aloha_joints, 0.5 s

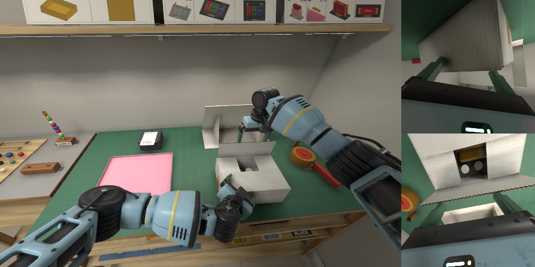R joints 88 27 -62 60 66 -98 25, 618 -264 190, 4 0 -100, -4 100 0, 110. L joints 73 0 -102 92 -5 -64 65, 446 -181 101, 75 -48 -46, 65 69 32, 103. Torso joints 491. Base. Camera 133 -5 627, 78 -4 -62, -6 -100 0
[1.278, -0.002, -1.774, 1.612, -0.094, -1.117, 1.136, 0.94, 1.528, 0.469, -1.083, 1.040, 1.148, -1.703, 0.435, 1.00, 0.491, 0.000, 0.000, 0.000]

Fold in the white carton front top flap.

[1.273, -0.001, -1.771, 1.605, -0.079, -1.102, 1.141, 0.93, 1.458, 0.585, -1.090, 1.285, 1.184, -1.715, 0.557, 1.00, 0.491, 0.000, 0.000, 0.000]
